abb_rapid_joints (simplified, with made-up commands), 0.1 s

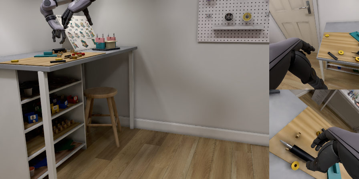R joints -26 31 102 49 -91 -131, 172 -405 892, 14 -13 -98, -69 70 -19, 41, tips 15 19 125, 23 75 126, 5 75 126, -11 41 66, -27 38 59. L joints -55 14 135 38 -46 -8, 159 199 1003, -11 -40 -91, -98 21 3, 96, tips 15 12 123, 26 -105 124, 5 -106 125, -16 -106 122, -40 -102 103. Torso joints 767. Base. Camera 432 1459 998, -39 -89 -24, -91 41 -1
T_ROB_R: MoveAbsJ [-26.3,31.3,102.5,49.2,-90.9,-131.0], v10, fine, tool0;
T_ROB_R: g_MoveTo 40.8;
T_ROB_R: Set_thumb [14.8,18.9,124.5];
T_ROB_R: Set_index [23.0,74.6,125.6];
T_ROB_R: Set_middle [5.0,74.8,125.5];
T_ROB_R: Set_ring [-11.4,40.5,65.7];
T_ROB_R: Set_little [-27.1,37.8,59.3];
T_ROB_L: MoveAbsJ [-54.9,14.1,135.1,37.9,-46.0,-8.0], v10, fine, tool0;
T_ROB_L: g_MoveTo 96.0;
T_ROB_L: Set_thumb [15.0,12.0,123.1];
T_ROB_L: Set_index [25.9,-105.4,124.4];
T_ROB_L: Set_middle [5.0,-106.2,125.3];
T_ROB_L: Set_ring [-16.1,-106.3,121.7];
T_ROB_L: Set_little [-39.7,-102.0,103.2];
Set_torso [767.3];
Set_base [0.0,0.0,0.0];

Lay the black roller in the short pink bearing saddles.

T_ROB_R: MoveAbsJ [-24.3,28.3,98.2,46.0,-90.8,-133.6], v200, fine, tool0;
T_ROB_R: g_MoveTo 40.5;
T_ROB_R: Set_thumb [14.9,19.2,124.5];
T_ROB_R: Set_index [22.7,74.5,125.5];
T_ROB_R: Set_middle [5.0,75.3,125.5];
T_ROB_R: Set_ring [-11.4,40.5,65.8];
T_ROB_R: Set_little [-27.1,37.8,59.4];
T_ROB_L: MoveAbsJ [-54.9,14.2,135.1,38.0,-46.0,-8.0], v10, fine, tool0;
Set_base [-0.3,0.1,0.0];
